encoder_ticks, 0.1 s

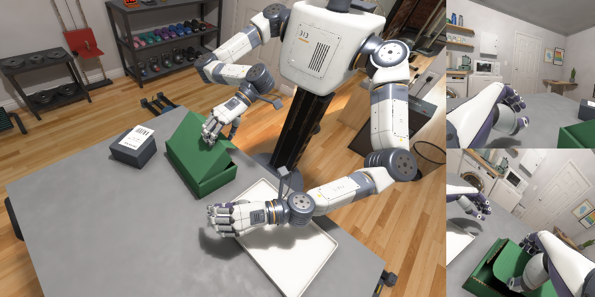R joints 61 16 -68 108 13 -101 73, 573 -1 174, 26 -2 -97, 96 -10 26, 69, tips 16 6 125, 21 90 125, 4 89 125, -13 90 122, -27 90 109. L joints 47 37 -53 69 -42 16 140, 728 145 120, 31 -79 -53, -87 -1 -50, 16, tips 15 -31 125, 21 -62 125, 4 -62 125, -13 -63 122, -28 -65 109. Torso joints 705. Base. Camera 930 329 655, -51 -45 -73, -72 69 8
2744,2228,1280,3279,2199,899,2877,69,16,6,125,21,90,125,4,89,125,-13,90,122,-27,90,109,2580,2463,1446,2834,1568,2233,3645,16,15,-31,125,21,-62,125,4,-62,125,-13,-63,122,-28,-65,109,705,0,0,2048

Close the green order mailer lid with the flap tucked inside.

2742,2230,1279,3280,2198,903,2877,69,14,5,124,21,90,125,4,90,126,-13,90,121,-27,92,108,2708,2396,1342,2707,1511,2378,3620,16,15,-31,124,21,-63,125,4,-62,126,-13,-62,121,-28,-65,109,705,0,0,2048
